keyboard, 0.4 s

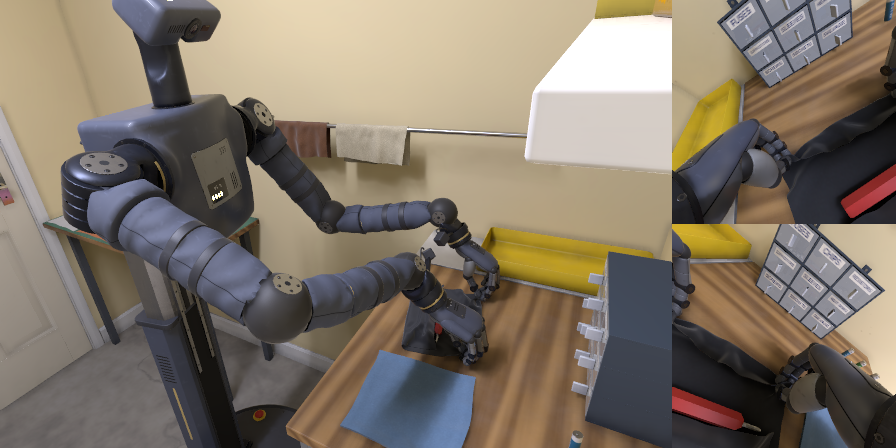R 218 617 631, 7 100 5, 91 -5 -41, 0, tips 16 44 122, 21 56 124, 4 56 124, -12 55 122, -27 57 109. L 302 617 811, -6 99 -9, -91 -2 41, 0, tips 17 -49 120, 19 -61 125, 4 -56 124, -12 -54 122, -27 -56 109. Base. Camera 768, -4 44 90, 100 8 0

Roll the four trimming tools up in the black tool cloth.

R> d2 r1 s1 thumb 1 7 -5 index 0 -5 -2 middle 0 -2 -1 ring 0 -1 0 little 0 -1 0
